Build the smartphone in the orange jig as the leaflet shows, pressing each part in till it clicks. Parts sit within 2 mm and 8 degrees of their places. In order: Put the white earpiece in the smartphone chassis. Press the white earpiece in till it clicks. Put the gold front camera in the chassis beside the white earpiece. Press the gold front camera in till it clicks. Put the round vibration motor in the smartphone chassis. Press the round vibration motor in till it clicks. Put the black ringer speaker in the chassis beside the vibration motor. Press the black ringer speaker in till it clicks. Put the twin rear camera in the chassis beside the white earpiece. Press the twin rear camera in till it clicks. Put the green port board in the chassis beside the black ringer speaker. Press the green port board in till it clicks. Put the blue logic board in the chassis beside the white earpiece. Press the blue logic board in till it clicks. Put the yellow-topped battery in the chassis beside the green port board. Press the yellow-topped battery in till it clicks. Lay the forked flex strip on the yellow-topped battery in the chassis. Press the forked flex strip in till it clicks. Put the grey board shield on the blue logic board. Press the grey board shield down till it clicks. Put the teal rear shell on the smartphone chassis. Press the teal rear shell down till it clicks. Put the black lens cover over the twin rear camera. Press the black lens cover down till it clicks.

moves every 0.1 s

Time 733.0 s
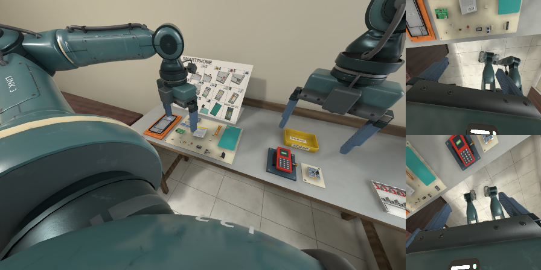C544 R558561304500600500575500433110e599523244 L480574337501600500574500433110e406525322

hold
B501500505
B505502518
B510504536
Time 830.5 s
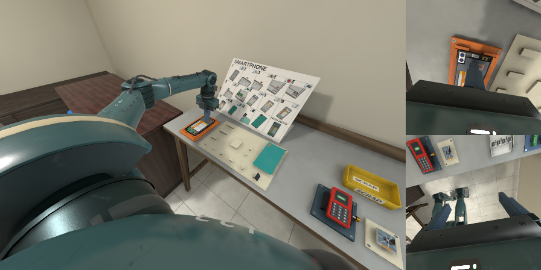C544 R612561227500600499575500433110e614537159 L505615397500600500574500433000e448556346

L520494481500500500540
L529495473500500500540
L536496466500500500540e512498502
L539496462499500500540e516496502
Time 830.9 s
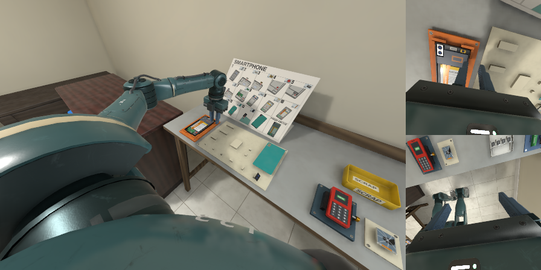C544 R612561227500600499574500433110e614537159 L515613387500600500574500433029e451555346

L541497461499500500540
L541498461499500500540
L541499460500500500537
L541500461
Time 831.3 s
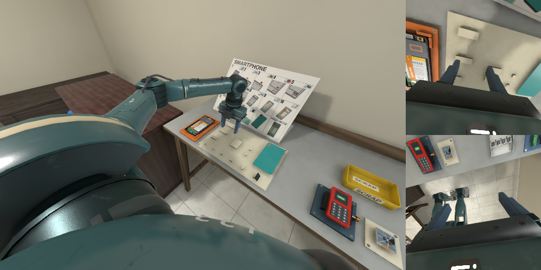C544 R612561227500600499575500433110e614537159 L532612371500600500574500433065e460555347

L541501461
L541502462499500500500
L541503461e535501494
L541504461e537500492
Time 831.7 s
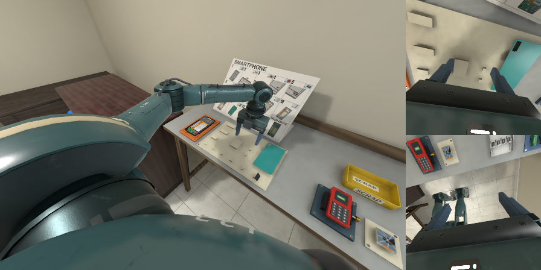C544 R612561227500600499574500433110e614537159 L548612357500600500574500433084e474557345

L541505462
L539506463
L532505469
L524504477
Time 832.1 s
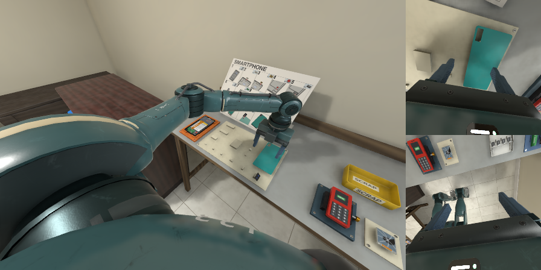C544 R612561227500600499574500433110e614537159 L564614341499600500574500433084e489558340

L513502489
hold
L500500500
hold
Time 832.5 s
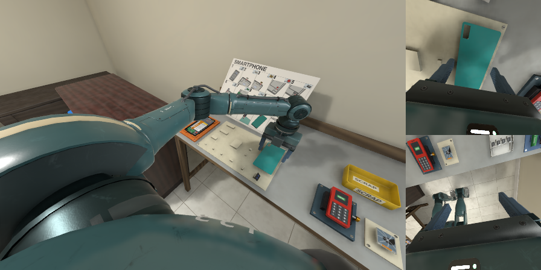C544 R612561227500600499575500433110e614537159 L569615337500600500574500433084e493559339

L500500500500499500500
hold
L500504500500500500500
L499509500500501499500
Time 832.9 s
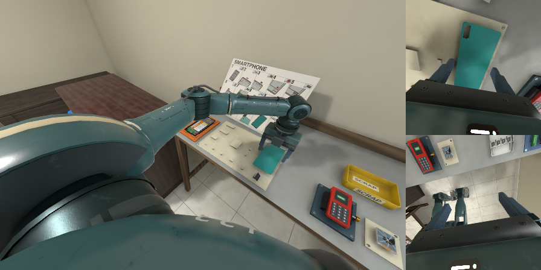C544 R612561227500600499575500433110e614537159 L569615337500600500575500434084e493559339

L499512500
L499508500
L500504500
hold
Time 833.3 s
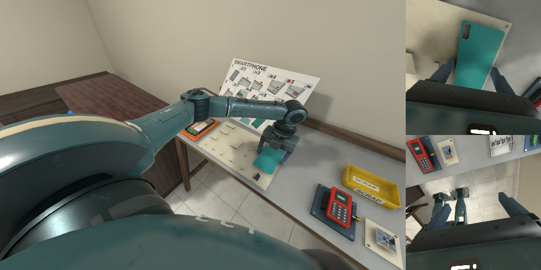C544 R612561227500600499574500433110e614537159 L568619337501600500574500433084e492561339

hold
L500500500500501500489
hold
hold
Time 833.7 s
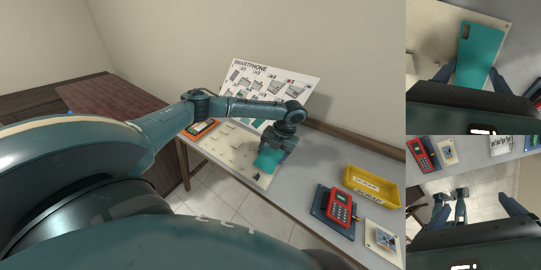C544 R612561227500600499574500433110e614537159 L568619337500600500574500433076e492561339

hold
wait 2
L500493500
L500487501
L496485504
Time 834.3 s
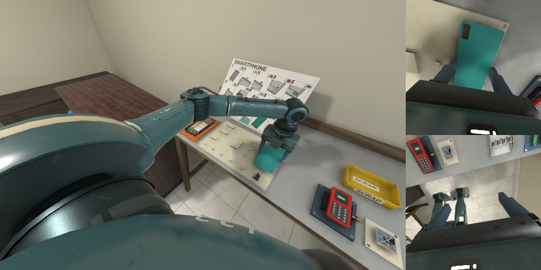C544 R612561227500600499574500433110e614537159 L568616337501600500574500433075e492560339

L489489507e490492506
L477492515e478491511
L467493522e468495513
L459494528e460496514
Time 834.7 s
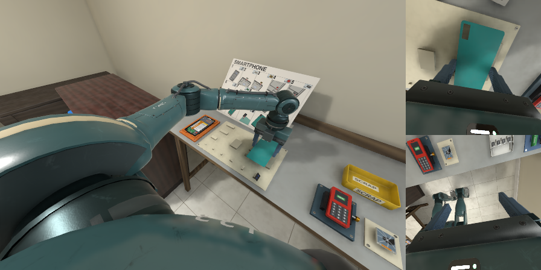C544 R612561227500600499574500433110e614537159 L560613343501600500574500433075e483557343

L455495530
L453497532
L453497532
L453499531
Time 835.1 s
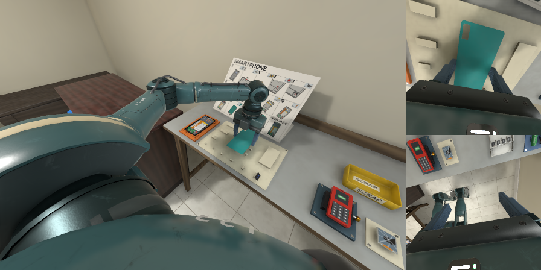C544 R612560227500600499575500433110e614537159 L541610355501600500574499433075e465556347

L453500532
L454501532e463494499
L453503532
L453504532
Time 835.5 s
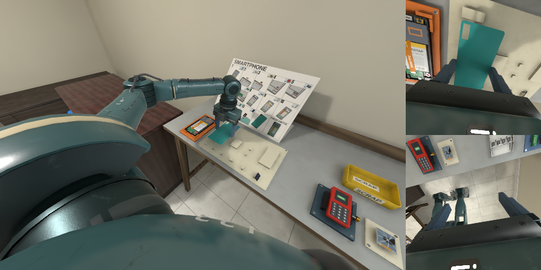C544 R612561227500600499574500433110e614537159 L521611369501600500574499432075e448554346

L455505531501499501500
L462505526
L473504518
L486502510
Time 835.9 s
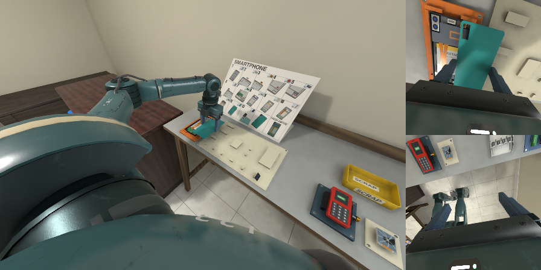C544 R612561227500600499574500433110e614537159 L506613379500600500574500433075e438554344

hold
hold
L489502511
L478503521
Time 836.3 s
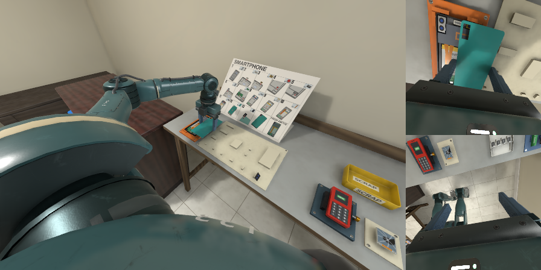C544 R612561227500600499574500433110e614537159 L503614382500600500574500433075e437554344

L476503522500500500500
L484502515
L492504509
L497506503
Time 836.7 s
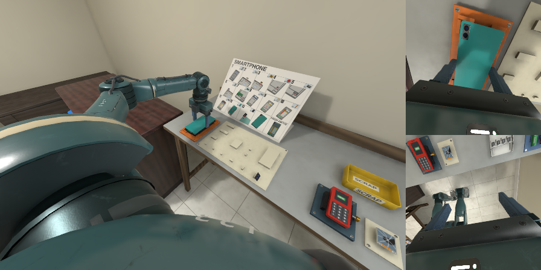C544 R612561227500600499575500433110e614537159 L496615389500600500574500433075e435555343

L500505500
L501503500
L501502500
L500501500
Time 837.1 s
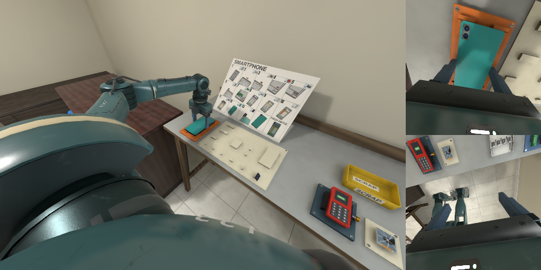C544 R612561227500600499574500433110e614537159 L496617389500600500574500433076e435555343

hold
hold
L500500500500500500503
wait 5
L500498500
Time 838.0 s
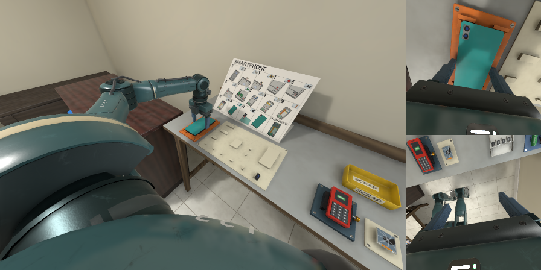C544 R612561227500600499574500433110e614537159 L496617389500600500574500433078e435555343

L500497500500500500460
L500497500500500499460
L500499500500500500460
L500500500500500500462
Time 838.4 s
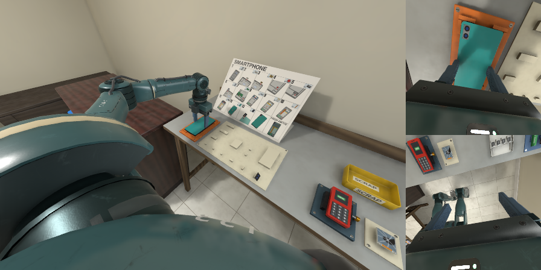C544 R612561227500600499574500433110e614537159 L496616389500600500574500433059e435555343

hold
hold
hold
hold
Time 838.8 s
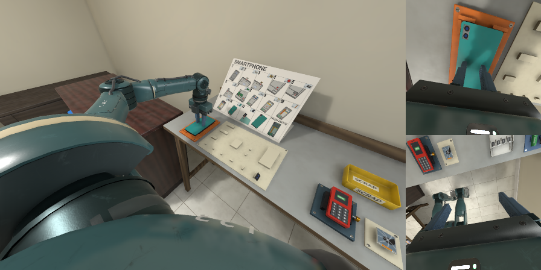C544 R612561227500600499574500433110e614537159 L496616389500600500574500433030e435555343

hold
hold
L500501500
L500502500
L500503500
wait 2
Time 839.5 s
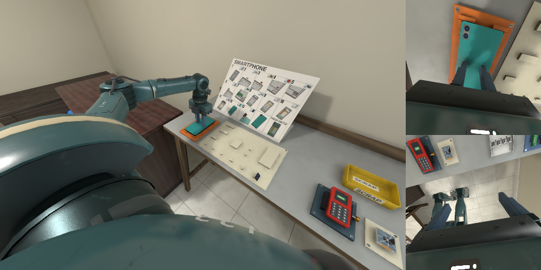C544 R612561227500600499575500433110e614537159 L496616389500600500574500433030e435555343

L500507500
L500512500
L500518500
L500522500e502503500
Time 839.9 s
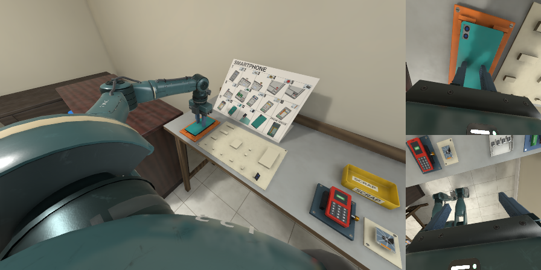C543 R612561227500600500574500433110e614537160 L496617390501600501574500433030e435556344

L499523499
hold
hold
L500522500
hold
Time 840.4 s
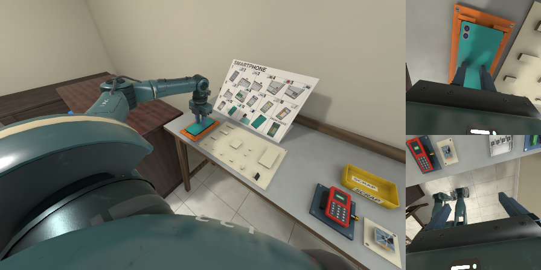C543 R612561227500600500574500433110e614537160 L496617390500600501574500433030e435555344

hold
L500508500
L501495499
L503491495498503501500
L508490489498506501507
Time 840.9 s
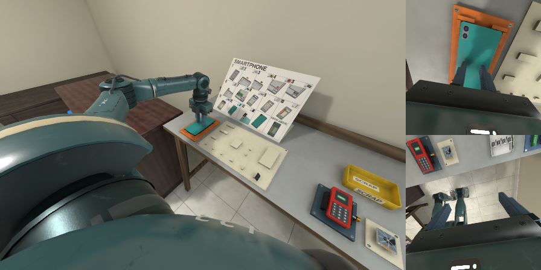C544 R612561227500600499575500433110e614537159 L496615388499600499573500432030e435554343

L515494477496512503500
L521497468495517506500
L527496460494522509500
L530496455493524510500e531497507
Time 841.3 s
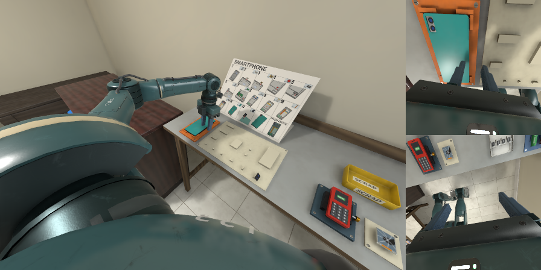C544 R612561227500600499575500433110e614537159 L504613376490599494556500417037e441555345

L530497454494525511500
L529497455495525511500
L530498455496525511500
L530499456497525512500
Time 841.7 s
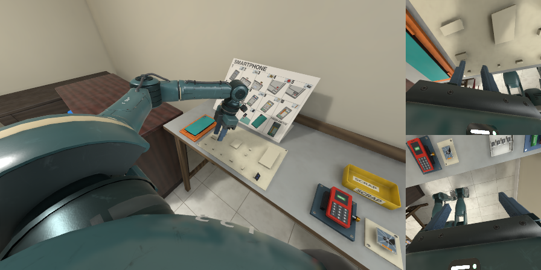C544 R612561227500600499574500433110e614537159 L515611359475596493527500404037e457554347

L531500456498525512500e552490498
Re499499499 L531500456498525512500e556480493
L530500458500524512500e558474489
Re499497499 L530501458501525512500e563475481
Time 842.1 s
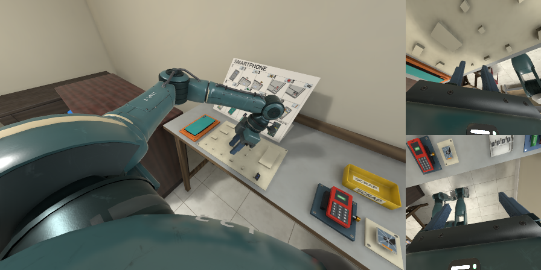C544 R612560227500600499574500433110e614536159 L530611339455589506487500401037e480548344

L531502459502525512500e564476473
L532502460503525511500e563481466
L533503460505525510500e560488460
L532504461505524509500e553499458
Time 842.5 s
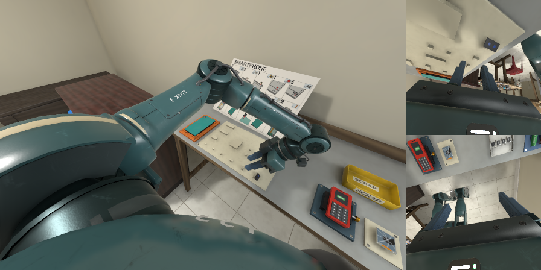C544 R612561227500600499574500433110e614536159 L543612322447580528453500412037e506540331

L527504468505520508500
L520503477504515506500
L510502488502508503500
hold
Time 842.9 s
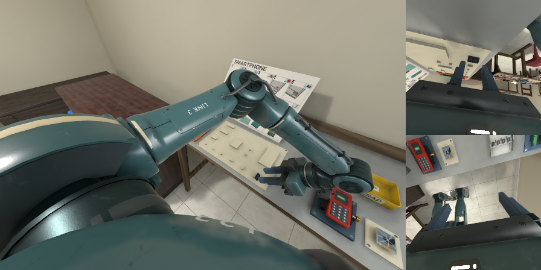C544 R612561227500600499574500433110e614536159 L552613312447573544434499424037e519542319

hold
L500500500
L500501501
L495508506501501499500
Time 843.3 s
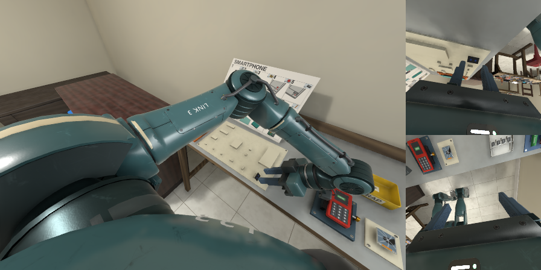C544 R612561227500600499575500433110e614536159 L552613312448573544434499425037e519542319

L490515510502502499500
L491513509502501499500
L495507505
hold
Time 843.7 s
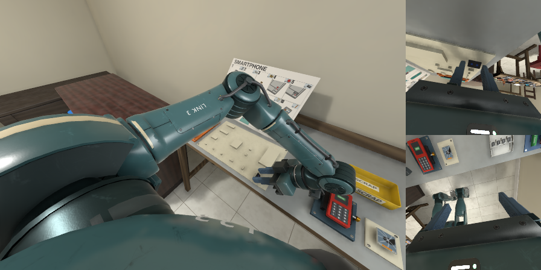C544 R612561227500600499574500433110e614536159 L549618315449572547433502426037e517544321

hold
L500500500500500500489
hold
hold
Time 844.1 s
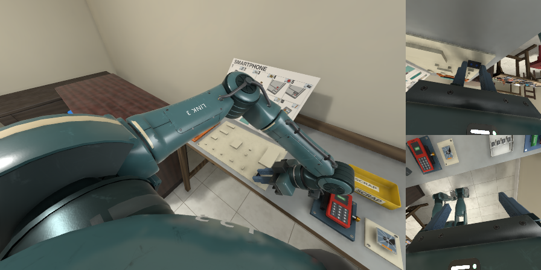C544 R612561227500600499574500433110e614536159 L549618315449572547433502426029e517544322

hold
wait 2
L500493500
L500487501
L498484505499500499500
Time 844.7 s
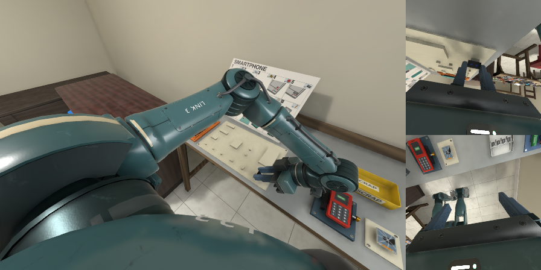C544 R612561227500600499574500433110e614536159 L549614315450572547433502426028e516542322

L494487510498500498500
L488491521497500496500e479485519
L483496531495500495500e468485526
L479498540493500493500
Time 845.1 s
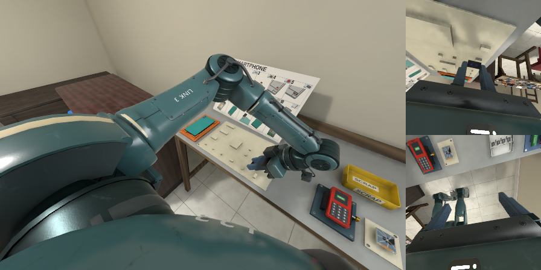C544 R612561227500600499575500433110e614536159 L543611325454578543433502426028e508537329

L477498544493500492500
L475498546493500492500
L476499545492500492500
L476500545492500492500e449496519
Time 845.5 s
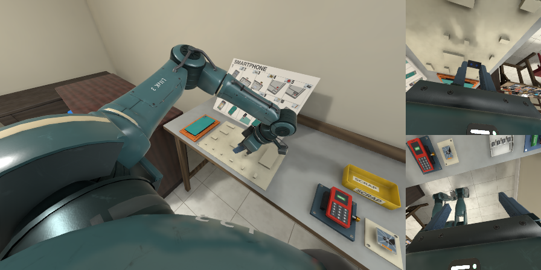C544 R612561227500600499575500433110e614536159 L534611342463586535433501426028e487534341

L476500546493500492500e452496514
L476500546493500492500
L477501546493500492500
L477501546493500492500
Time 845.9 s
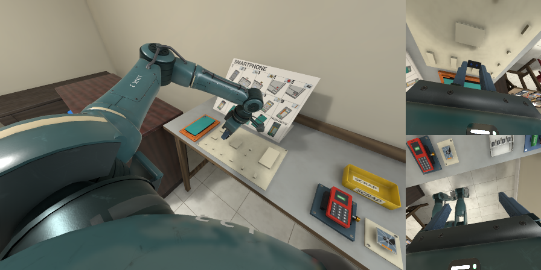C544 R612561227500600499575500433110e614536159 L523611364474594524433501426028e467534346

L476502546493500492500
L476503545493500492500e469506501
L477503546493501491500e475505500
L476503547493501491500
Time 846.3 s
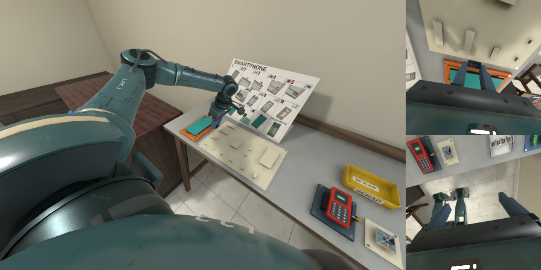C544 R612561227500600499575500433110e614536159 L513612383486598513433500426028e454537347

L476504547494500492500
L476505547494500492500
L477504545494500493500
L481504537495500494500
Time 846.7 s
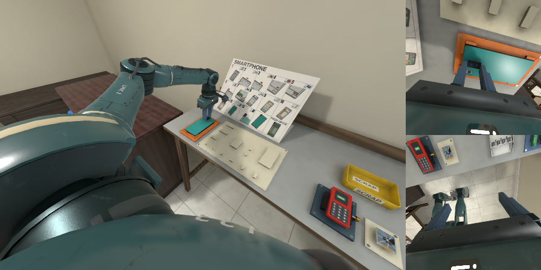C544 R612561227500600499575500433110e614536159 L503614401497600503433500426028e452543347

L486503528496500496500
L493501515
L498500506500500499500
hold
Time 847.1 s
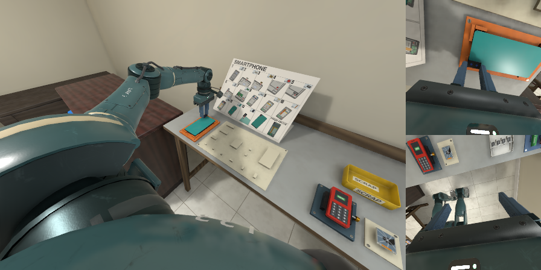C544 R612561227500600499574500433110e614536159 L500615406500600500433500426028e455546347

hold
L499503499
L499505499500499500500
L499505499
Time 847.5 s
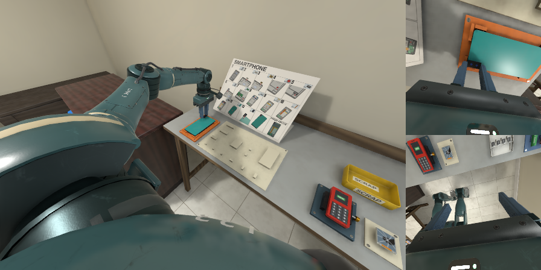C544 R612561227500600499574500433110e614536159 L500616406500600500434500425028e455546347

L500503499500499500500
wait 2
L500502500
hold
L500501500500500500503
